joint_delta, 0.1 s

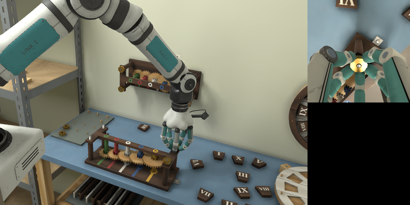R joints 51 44 91 0 46 163, 426 -458 124, 0 0 -100, -82 57 1, 22, tips 0 -22 146, 21 -6 146, 11 15 146, -8 14 146, -17 -2 147. Torso joints 778. Base. Camera -422 -462 688, 90 10 -43, 14 -99 6

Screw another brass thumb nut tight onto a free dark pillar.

R499501497501502585501t500500500i500500499m500500499r499500499l500500499 B500500500
